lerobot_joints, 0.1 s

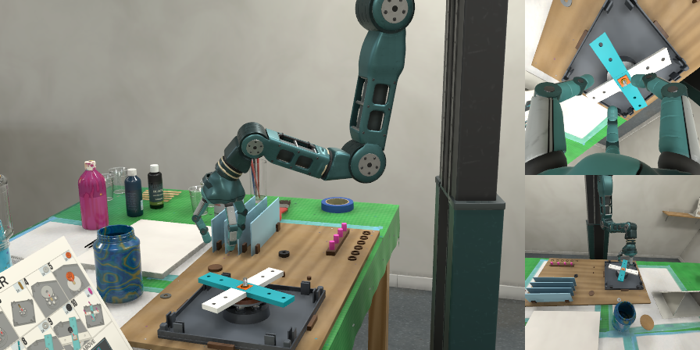R joints -17 2 110 -16 -75 -158, 443 78 203, 1 -2 -100, -99 11 -1, 64, tips 0 -40 152, 35 20 152, -35 20 153. Torso joints 832. Base. Camera 255 1608 753, 6 -97 -25, -100 -6 -3
{"j1.pos": -17.2, "j2.pos": 2.3, "j3.pos": 109.9, "j4.pos": -16.3, "j5.pos": -74.9, "j6.pos": -158.0, "grip.pos": 43, "thumb_x.pos": 0.0, "thumb_y.pos": -40.3, "thumb_z.pos": 152.0, "index_x.pos": 34.8, "index_y.pos": 20.1, "index_z.pos": 151.9, "middle_x.pos": -34.6, "middle_y.pos": 20.0, "middle_z.pos": 152.7, "t1.pos": 831.8, "forward.pos": 0.0, "left.pos": 0.0, "turn_left.pos": 0.0}

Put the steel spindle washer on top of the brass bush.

{"j1.pos": -13.3, "j2.pos": 9.1, "j3.pos": 103.2, "j4.pos": -19.7, "j5.pos": -76.5, "j6.pos": -152.9, "grip.pos": 43, "thumb_x.pos": 0.0, "thumb_y.pos": -40.8, "thumb_z.pos": 152.0, "index_x.pos": 35.0, "index_y.pos": 19.9, "index_z.pos": 151.9, "middle_x.pos": -34.6, "middle_y.pos": 19.8, "middle_z.pos": 152.7, "t1.pos": 831.9, "forward.pos": -0.1, "left.pos": 0.0, "turn_left.pos": 0.0}
